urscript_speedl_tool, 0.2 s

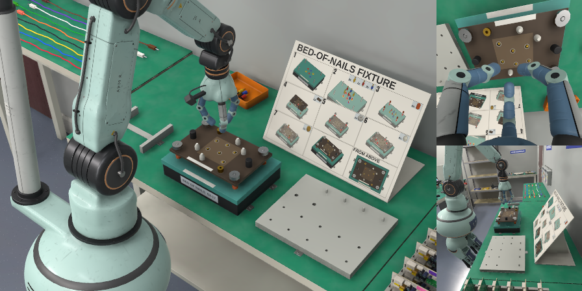R -50 1084 1395, 1 100 -1, -18 1 98, 30, tips 0 -24 146, 20 11 146, -20 11 146. Base. Camera 2081, -3 64 77, 100 5 0

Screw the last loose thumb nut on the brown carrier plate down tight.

speedl(in_tool([0.045, 0.281, 0.058, -0.01, -0.03, -0.20]), a=5)
rq_move(193)
set_thumb([0.000, 0.000, 0.000])
set_index([0.000, 0.000, 0.000])
set_middle([0.000, 0.000, 0.000])
set_base([0.000, 0.000, 0.00])
